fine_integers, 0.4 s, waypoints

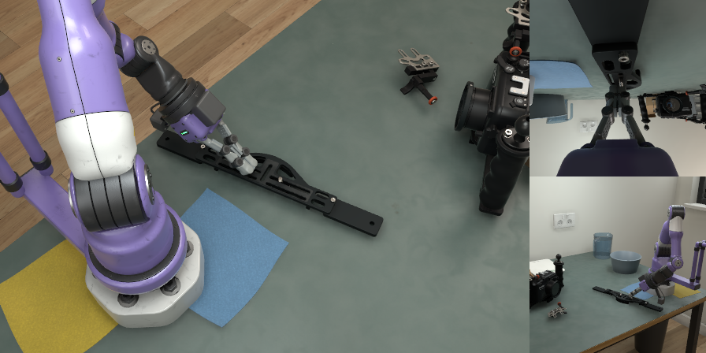R 199 11 35, 19 -69 -70, 97 26 0, 0. Camera -123 -342 709, 40 39 -83, 67 -74 -2
19873,1139,3512,14822,19277,-6233,0

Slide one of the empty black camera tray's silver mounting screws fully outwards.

19363,3114,3540,14827,19300,-6216,0
